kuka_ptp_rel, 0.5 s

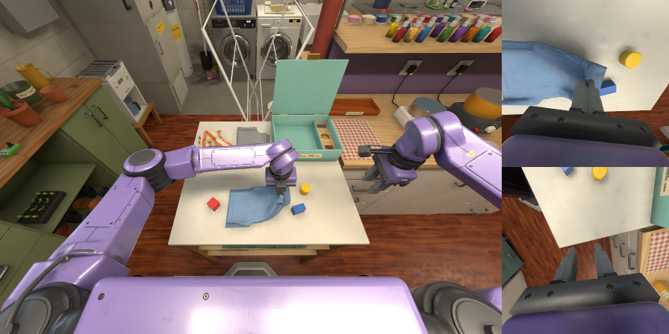R joints 80 93 108 128 55 119 -91, 373 -369 201, 0 0 -100, 100 -7 0, 34. L joints 78 7 92 93 48 100 51, 407 -110 95, 1 -14 -99, -7 -99 14, 4. Torso joints 806. Base. Head 0 55. Camera 122 -1 651, 57 0 -82, 0 -100 0

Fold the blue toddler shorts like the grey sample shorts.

R: PTP_REL {A1 -0.02, A2 0.07, A3 -0.03, A4 -0.06, A5 0.05, A6 -0.09, A7 -0.08}
L: PTP_REL {A1 -2.76, A2 12.00, A3 4.29, A4 10.25, A5 1.99, A6 -4.22, A7 -0.86}
L: GRIP(0.0)
